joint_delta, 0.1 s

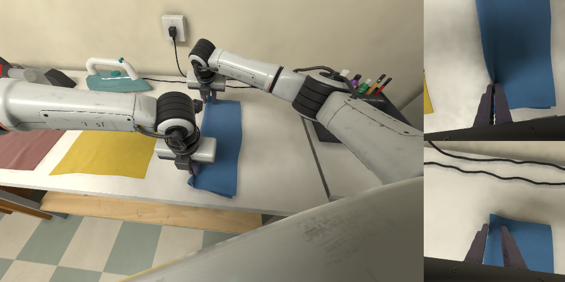R joints 75 19 -74 63 -131 83 68, 676 -180 29, 39 -18 -91, -42 -91 0, 27. L joints 97 8 -105 106 -95 72 -106, 377 -41 26, 13 -6 -99, -42 -91 0, 4. Torso joints 364. Base. Head -17 52. Camera 141 -23 466, 58 -18 -79, -30 -95 0

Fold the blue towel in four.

R500501500502500501501507 L501500501500501501499526 B500500500 E499500
